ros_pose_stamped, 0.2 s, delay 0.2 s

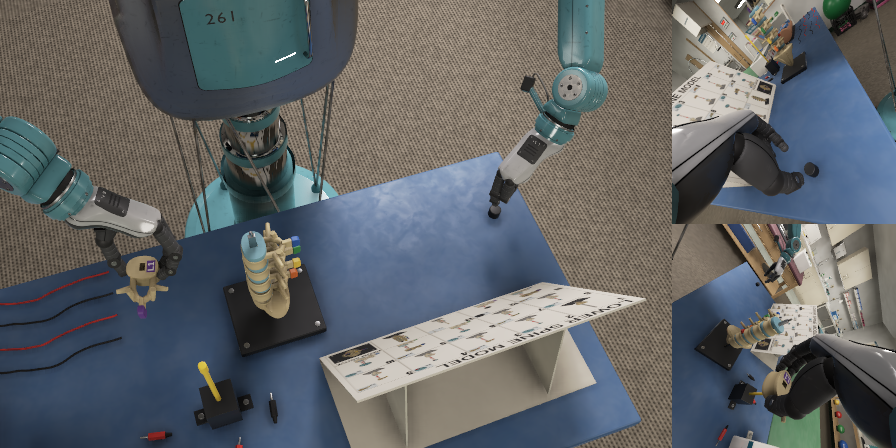R 458 -243 298, 33 -9 -94, 27 96 0, 36, tips 15 22 124, 24 72 125, 6 73 125. L 396 372 79, 2 -3 -100, -49 87 -3, 23, tips 15 -20 124, 15 -73 126, 7 -43 74. Base. Camera 921 -142 1151, -45 17 -87, 32 95 1
right_pose: {position: {x: 0.4581, y: -0.2434, z: 0.2976}, orientation: {x: 0.135, y: 0.975, z: -0.023, w: 0.172}}
right_gripper: {position: 0.0359}
right_thumb: {thumb_x: 0.0151, thumb_y: 0.0217, thumb_z: 0.1242}
right_index: {index_x: 0.0238, index_y: 0.0724, index_z: 0.1251}
right_middle: {middle_x: 0.0055, middle_y: 0.0728, middle_z: 0.1250}
left_pose: {position: {x: 0.3955, y: 0.3718, z: 0.0792}, orientation: {x: -0.256, y: 0.967, z: -0.017, w: 0.004}}
left_gripper: {position: 0.0232}
left_thumb: {thumb_x: 0.0154, thumb_y: -0.0202, thumb_z: 0.1242}
left_index: {index_x: 0.0154, index_y: -0.0735, index_z: 0.1257}
left_middle: {middle_x: 0.0066, middle_y: -0.0434, middle_z: 0.0742}
base: {forward: 0.0000, left: 0.0000, turn_left: 0.000}

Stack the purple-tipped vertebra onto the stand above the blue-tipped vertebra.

right_pose: {position: {x: 0.4643, y: -0.2250, z: 0.3222}, orientation: {x: -0.020, y: 0.985, z: 0.004, w: 0.174}}
right_gripper: {position: 0.0211}
right_thumb: {thumb_x: 0.0170, thumb_y: 0.0424, thumb_z: 0.1193}
right_index: {index_x: 0.0231, index_y: 0.0616, index_z: 0.1230}
right_middle: {middle_x: 0.0063, middle_y: 0.0630, middle_z: 0.1217}
left_pose: {position: {x: 0.3954, y: 0.3718, z: 0.0790}, orientation: {x: -0.256, y: 0.967, z: -0.017, w: 0.004}}
left_gripper: {position: 0.0231}
left_thumb: {thumb_x: 0.0155, thumb_y: -0.0203, thumb_z: 0.1243}
left_index: {index_x: 0.0154, index_y: -0.0736, index_z: 0.1257}
base: {forward: -0.0001, left: 0.0000, turn_left: 0.000}
